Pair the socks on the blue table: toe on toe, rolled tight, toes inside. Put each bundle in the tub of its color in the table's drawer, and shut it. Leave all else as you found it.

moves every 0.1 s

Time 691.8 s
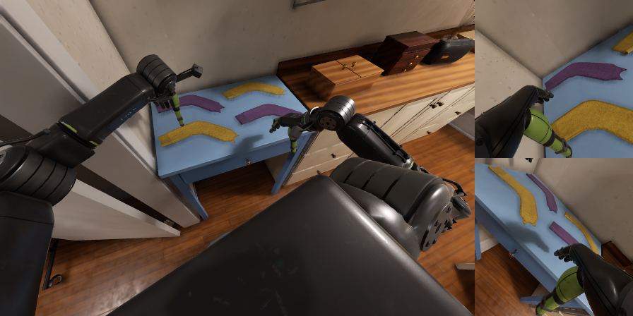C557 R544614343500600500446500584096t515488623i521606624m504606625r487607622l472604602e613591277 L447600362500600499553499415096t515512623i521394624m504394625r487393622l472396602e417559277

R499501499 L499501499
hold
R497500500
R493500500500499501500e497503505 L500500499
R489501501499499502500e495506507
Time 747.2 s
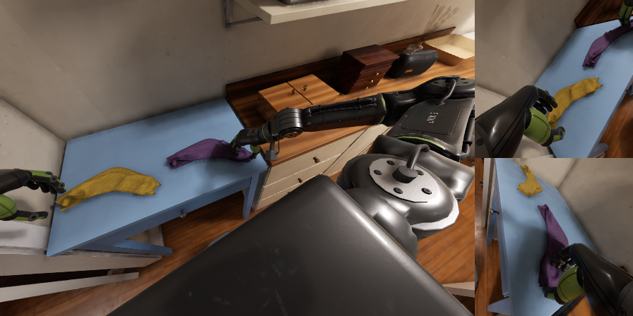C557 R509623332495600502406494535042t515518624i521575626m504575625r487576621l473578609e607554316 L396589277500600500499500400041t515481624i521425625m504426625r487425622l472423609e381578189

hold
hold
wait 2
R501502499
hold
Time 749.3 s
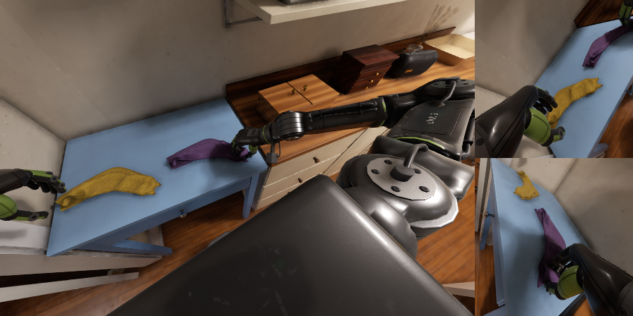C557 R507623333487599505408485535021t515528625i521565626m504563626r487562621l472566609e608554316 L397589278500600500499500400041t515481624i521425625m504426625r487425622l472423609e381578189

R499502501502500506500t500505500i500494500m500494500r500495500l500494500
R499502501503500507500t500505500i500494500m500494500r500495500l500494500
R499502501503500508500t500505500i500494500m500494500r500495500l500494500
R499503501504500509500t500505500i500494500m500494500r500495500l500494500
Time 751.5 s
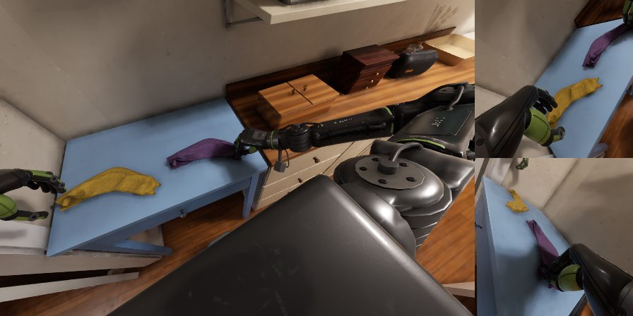C557 R505621334465593514414462534000t515540625i522554627m504551627r487547622l473549610e611554311 L397589278500600500499500400041t515481624i521425625m504426625r487425622l472423609e381578189

R497496501497501492500
R495495501496500489500
R494494502494500486500
R493493502493500485500
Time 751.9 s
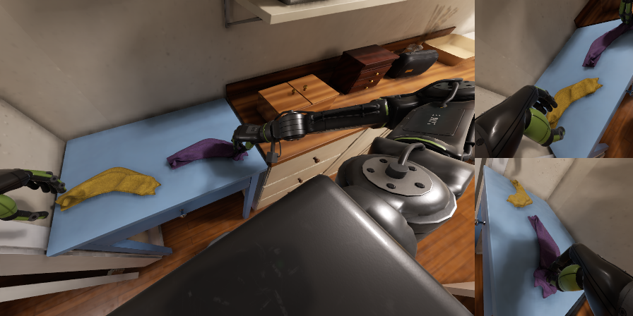C557 R504619334478597509410476536000t515540625i522554627m504550627r487547622l473549610e608554316 L397589278500600500499500400041t515481624i521425625m504426625r487425622l472423609e381578189

R489493503492500482500
R484493504491500478500
R481494506490500476500e446494542
R479496507490500475500e441491539 Le499496498
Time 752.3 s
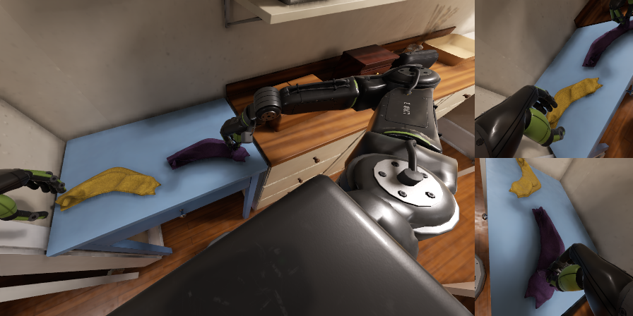C557 R499616336513599495408514536000t515540625i522554627m504550627r487547622l473549610e591554331 L397589277500600500499500400041t515481624i521425625m504426625r487425622l472423609e381578189

R478502508490500476500e437493533
R476509508490500477500
R475516509491500477500
R475519508492500478500
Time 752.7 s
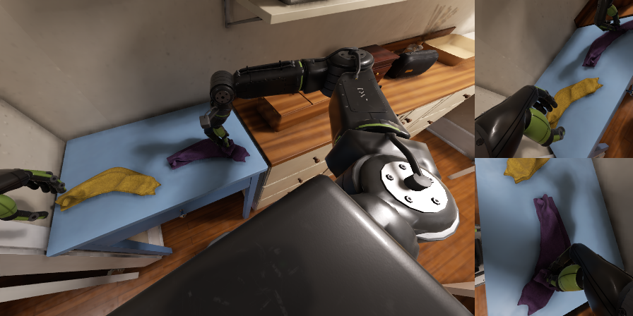C557 R490618340547586481420551531000t515540625i522554627m504550627r487547622l473549610e562552343 L397589277500600500499500400041t515481624i521425625m504426625r487425622l472423609e381577189

R484514504495500486500
R495506501
hold
hold
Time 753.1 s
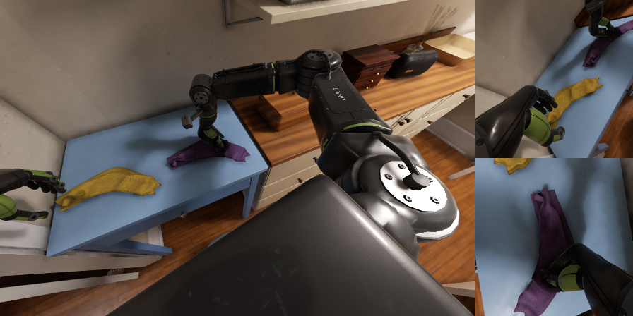C557 R486621341558578477427562528000t515540625i522554627m504550627r487547622l473549610e551554344 L397589277500600500499500400041t515481624i521425625m504426625r487425622l472423609e381577189

hold
hold
hold
R500501500501500502500t501519493i498488496m501494497r500501500l499501500
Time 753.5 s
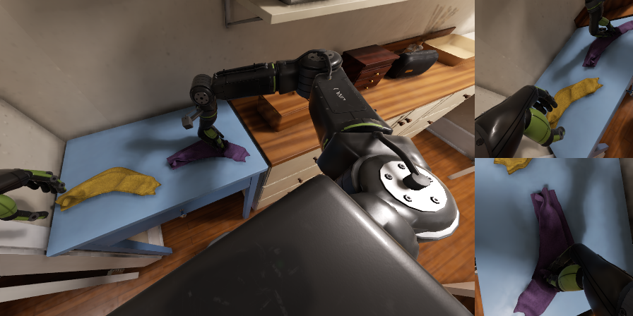C557 R486621341558579478427562528000t515540625i522554627m504550627r487547622l473549610e551554344 L397589277500600500499500400041t515481624i521425625m504426625r487425622l472423609e381577189

R499502501502500504500t501507496i499498498m500503498r500509501l498508501
R498501500503500508500t500492499i499509499m500516501r500514501l498520501
R498499500505500512500t500486499i500514499m500514500r500516500l500520500
R499498501507500516500t500484500i500515499m500515499r501510499l501513499
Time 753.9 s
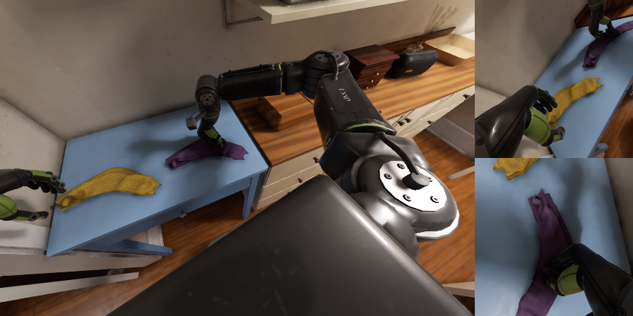C557 R485622341548586482420551531012t515534624i521561626m504561626r487560622l471566611e557554343 L397589277500600500499500400041t515481624i521425625m504426625r487425622l472423609e381577189

R498498501508500519500t500490500i500509499m500511498r500509499l502505499
R497498502509500523500t500497500i500505500m500509499r500505500
R495498503509500524500m500502500
R492499503509500523500t500503500i500502500m500501500r500498500l500498500
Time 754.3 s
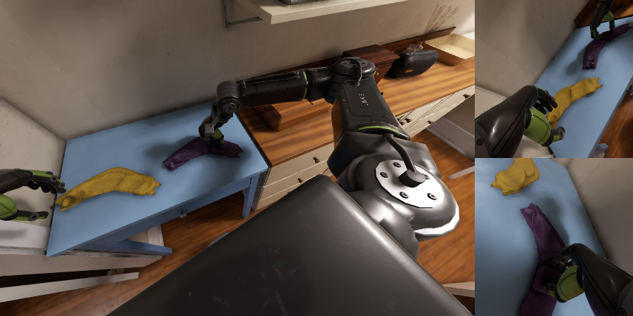C557 R482621343517598494408518536032t515525624i521570625m504572625r487569622l473571610e572557340 L397589277500600500499500400041t515481624i521425625m504426625r487425622l472423609e381577189

R488499504509500522500t500508499i500498500m500499500r500498500
R486500506507500518500t501513497i500495499m500498500
R485500506505500513500t501516496i500492499m500496500
R486495505503500509500t501511497r500499500l500499500
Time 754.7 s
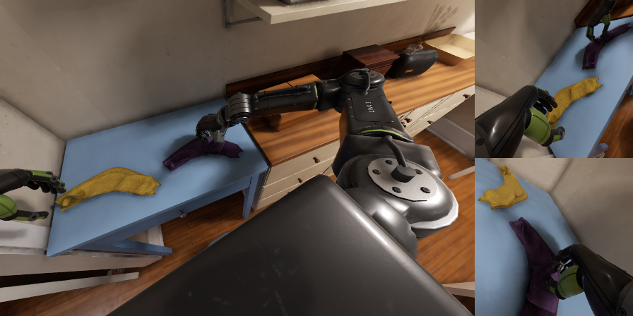C557 R474620346490599504407489536016t516537622i521566624m504570625r487567622l472569610e577562337 L397589277500600500499500400041t515481624i521425625m504426625r487425622l472423609e381577189

R491488503502500506500t500502500i500498500r500498500l500498500
R502479499503500506500t499484504i500505502m500500501r500502500l500502500e510490497
R514473494503500506500i500505501r500503500e523489491
R530482489502500504500e535491483
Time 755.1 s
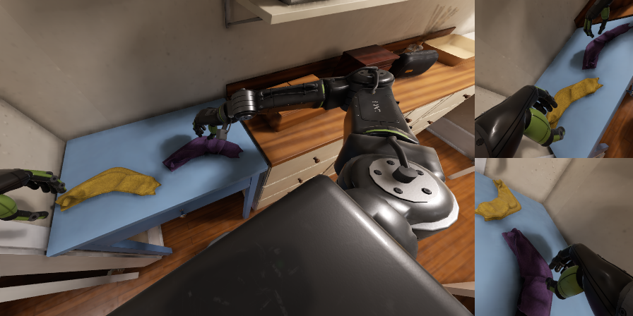C557 R474611345480598508409479535023t515530624i521567626m504568625r487568622l472570610e582560335 L397589277500600500499500400041t515481624i521425625m504426625r487425622l472423609e381577188

R542494484501500503500
R546498482
R543499482500500502500
R527501488
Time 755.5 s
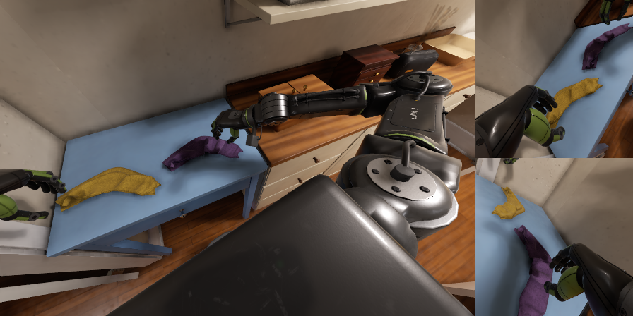C557 R493609338476597510410474535028t515526625i521568625m504568626r487569622l472570610e601556322 L397589277500600500499500400041t515481624i521425625m504426625r487425622l472423609e381577188

R509501496
hold
hold
hold
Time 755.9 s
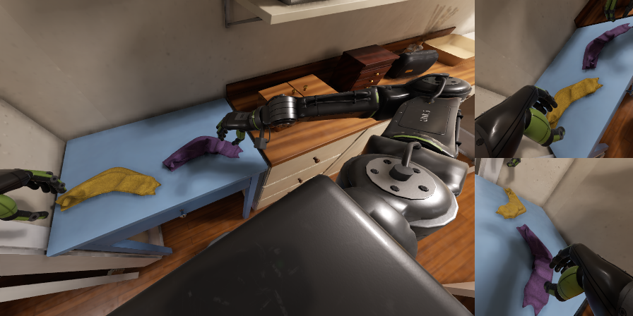C557 R495609337476597509410474535028t515526625i521568625m504568626r487569622l472570610e603555320 L397589277500600500499500400041t515481624i521425625m504426625r487425622l472423609e381577189

hold
hold
R501502500
hold
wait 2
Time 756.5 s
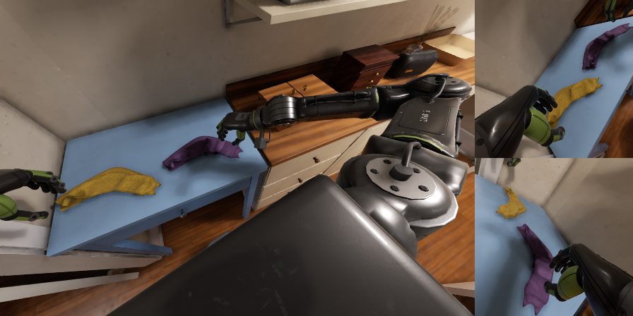C557 R495609337476597509410474535028t515526625i521568625m504568626r487569622l472570610e603555320 L397589277500600500499500400041t515481624i521425625m504426625r487425622l472423609e381577189

R507510499498495493500t500493500i500507500m500507500r500507500l500507500
R513519498496491486500
R513522498496491487500i500506500
R512522498497493490500
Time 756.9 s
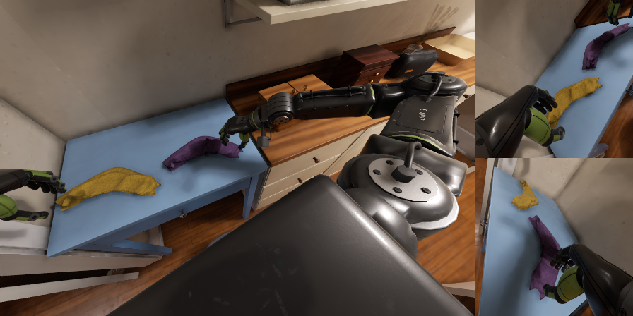C557 R500615337490599503404489527041t515519625i521574625m504575626r487575622l472577610e602555322 L397589277500600500499500400041t515481624i521425625m504426625r487425622l472423609e381577188

R508519498498496494500
R504515499
R502512499
R501510500
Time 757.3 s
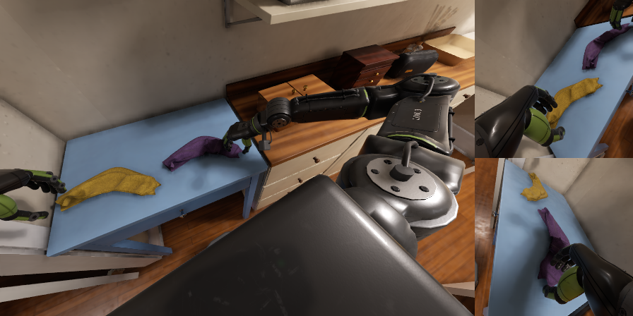C557 R502622336495600501403495523042t515519625i521575625m504575626r487576622l472577610e601556322 L397589277500600500499500400041t515481624i521425625m504426625r487425622l472423609e381577189

R500506500
hold
hold
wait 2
R500502500
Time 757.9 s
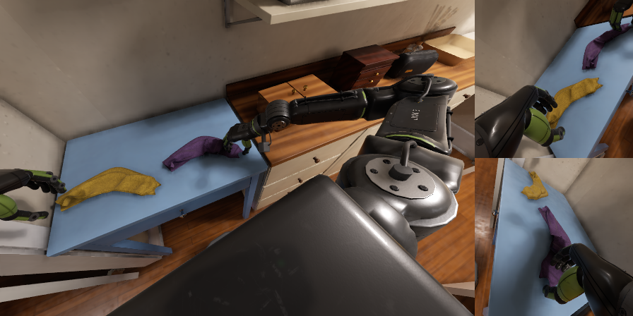C557 R502623336495600501403495523042t515519625i521575625m504575626r487576622l472577610e601557322 L397589277500600500499500400041t515481624i521425625m504426625r487425622l472423609e381577189

R500503500
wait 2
R499502499500500501500t500506500i500496500m500494500r500495500l500497500
R498502499501500502500
R498502500501500503500i500496500m500494500r500495500l500497500
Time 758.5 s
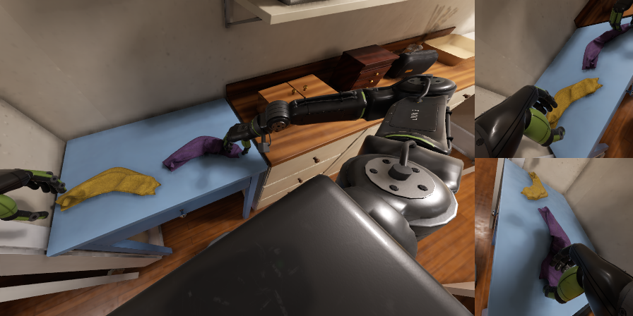C557 R502624336494600502403494523036t515521625i521572625m504571626r487572622l472575610e601557323 L397589278500600500499500400041t515481624i521425625m504426625r487425622l472423609e381577189

R498502500501500503500t500506500i500496500m500494500r500495500l500496500
R497502501501500503500t500505500i500496500m500494500r500495500
R498502501501500504500t500506500i500496501m500494500r500495500l500496500
R498502500501500504500t500506499i500496500m500494499r500495500l500495500
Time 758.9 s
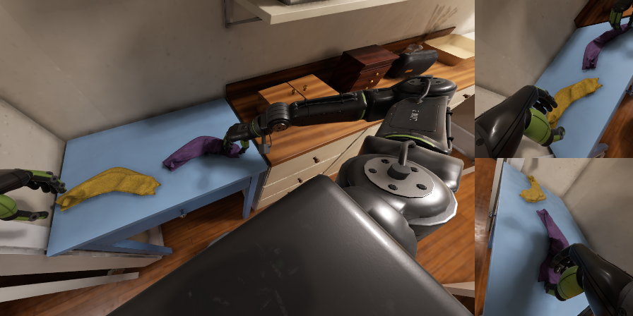C557 R500623337489599503403489523025t515526625i521568625m504564626r487566622l472571610e601557322 L397589278500600500499500400041t515481624i521425625m504426625r487425622l472423609e381577189

R498502500501500505500t500506500i500495500m500494500r500495500l500494500
R498502500501500506500t500505500i500493500m500495500r500495500l500494499
R499502501501500507500t500504500m500495500r500495500l500494499
R499503500502500508500t500505500i500494500m500494500r500495500l500494500
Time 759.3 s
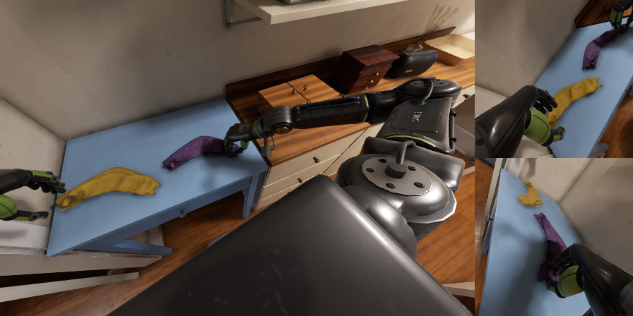C557 R499623337481598504405480523012t515532625i521561626m504557625r487560622l472563609e603557321 L397589278500600500499500400041t515481624i521425625m504426625r487425622l472423609e381577189

R499503500503500509500t500505500i500493500m500495500r500495500
R500503500503500512500t500505500i500493500m500495500r500495500l501495500
R500503501503500514500t500505500i500493500m500494500r500494500l501494500
R501503500503500512500t500504500i500493499m500494500r500494500l500494500
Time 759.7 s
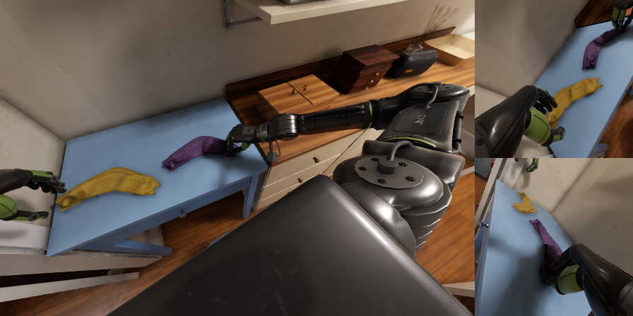C557 R498623337464593509410463522000t515539624i521553626m504551626r487553622l473557609e606558317 L397589278500600500499500400041t515481624i521425625m504426625r487425622l472423609e381577189

R501503500502500508500t500504500i500493498r500494500l500495500
R501503499501499505500t500506500l500495500
R500503499501499505500t501506498i499495498m500496498l500496500
R499504500501500505500t502513495i499494497m501494496
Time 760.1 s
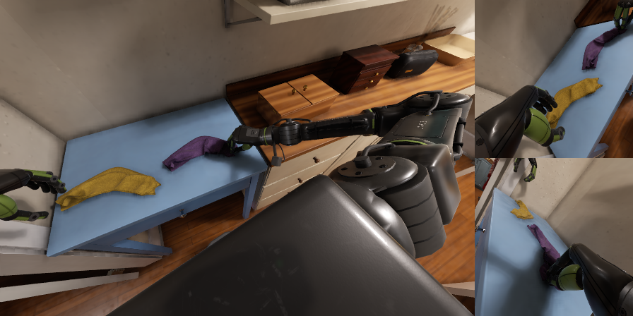C557 R498623337455588511414453520000t514540625i521548625m503549627r487548622l472550610e608561314 L397589278500600500499500400041t515481624i521425625m504426625r487425622l472423609e381577189

R501504500501500504500t503520492i499490496m501493496
hold
R500503501
R499503501500501500500
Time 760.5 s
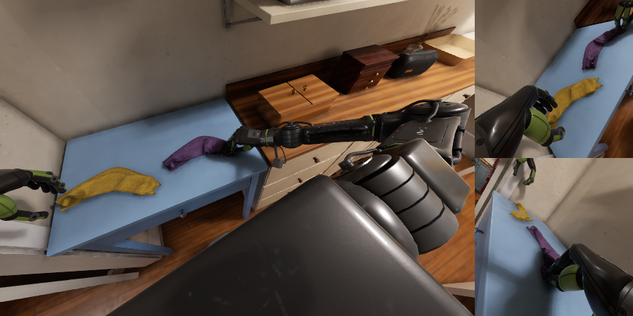C557 R498623337451587511416450519000t514543624i523547625m503549627r487547622l472549609e609564312 L397589278500600500499500400041t515481624i521425625m504426625r487425622l472423609e381577189

Ri497491496
hold
R499501500
R497499500499500498500
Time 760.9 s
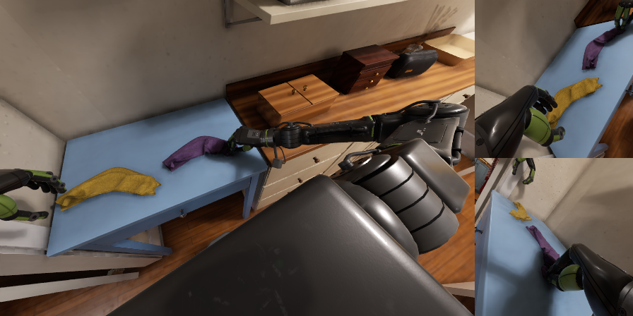C557 R498623337452587512416450520000t513543624i521548625m503549627r487547622l472549609e609564312 L397589278500600500499500400041t515481624i521425625m504426625r487425622l472423609e381577189

R497498500499500496500
R500498502499501495500
R501498501499501495500
R499497501499501495500
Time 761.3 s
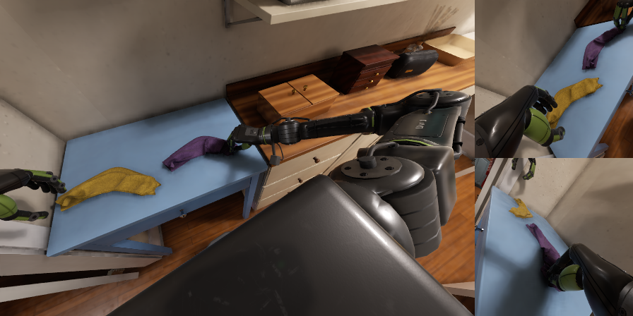C557 R498622337458590511413457522000t512543624i521548625m504547626r487547622l472549609e607560315 L397589277500600500499500400041t515481624i521425625m504426625r487425622l472423609e381577189

R499498500498501495500
R499499500498501495500
R498498500499501495500
R498498500499501495500
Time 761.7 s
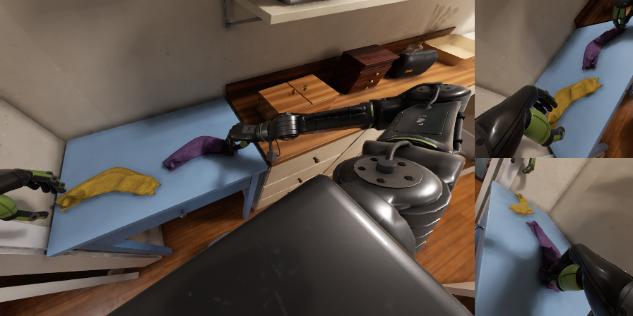C557 R497621337465593509410464524000t513543624i521548625m504547626r487547622l472549609e606558318 L397589277500600500499500400041t515481624i521425625m504426625r487425622l472423609e381577189

R497497500498501493500
R494493502496502485500
R490490503493503478500
R485490503492503476500
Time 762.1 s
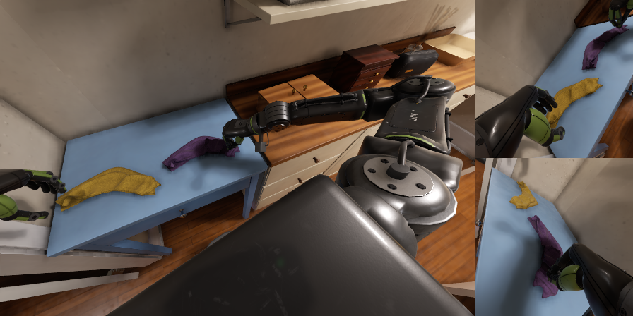C557 R495618338487599504405486528000t513543624i521548625m504547626r487547622l472549609e599557324 L397589277500600500499500400041t515481624i521425625m504426625r487425622l472423609e381577189

R483492504492503476500t502499500i500503500m500503499r500503500l500504500
R481494505492503475500
R480497506492502475500t502500500r500503500l500503500
R478503507492502475500t503504499i500501500e435493525
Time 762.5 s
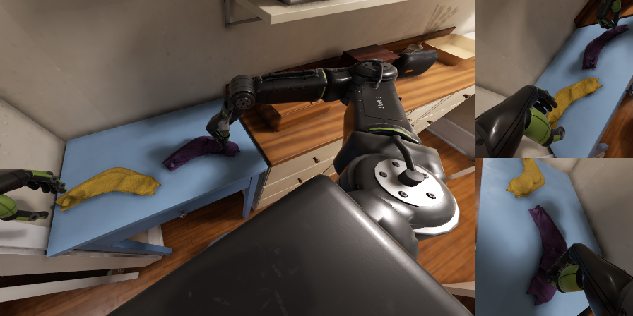C557 R489616340524597491408526531000t513540625i520548625m504550625r487550622l472553609e576556338 L397589277500600500499500400041t515481624i521425625m504426625r487425622l472423609e381577189

R476510508492501476500t502505499i501501500m501499500e431493519
R474516508492501476500e428498512
R477517507493500479500t502504499m500499500e438506504
R487511503496500489500t502506498i500499499m500496499r500498500l500499500e465506500
